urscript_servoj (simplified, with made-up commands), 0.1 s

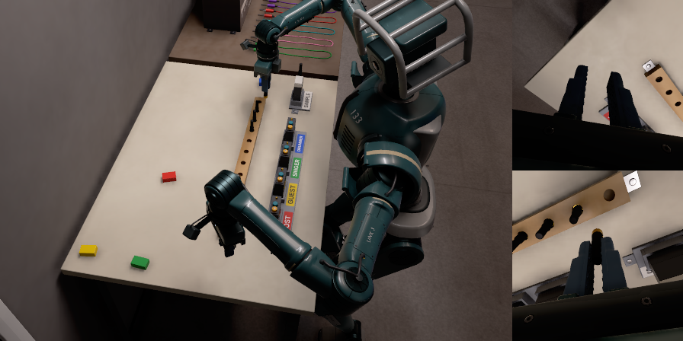R joints 120 62 -118 115 -78 83 -120, 403 -281 976, 0 0 -100, -19 -98 0, 10. L joints 111 80 -91 107 -81 107 -116, 382 409 1055, 1 0 -100, 58 -82 1, 23. Torso joints 368. Base. Camera 217 989 1995, 11 -65 -75, -98 -18 1
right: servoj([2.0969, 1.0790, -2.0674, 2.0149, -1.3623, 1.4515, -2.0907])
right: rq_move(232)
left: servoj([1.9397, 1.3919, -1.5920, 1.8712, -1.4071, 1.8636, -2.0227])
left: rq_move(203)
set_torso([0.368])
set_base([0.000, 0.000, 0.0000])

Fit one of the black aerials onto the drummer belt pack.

right: servoj([2.1464, 1.0333, -2.0198, 2.1627, -1.2900, 1.4672, -2.2625])
right: rq_move(255)
left: servoj([1.9412, 1.3906, -1.5910, 1.8697, -1.4061, 1.8658, -2.0227])
set_torso([0.367])
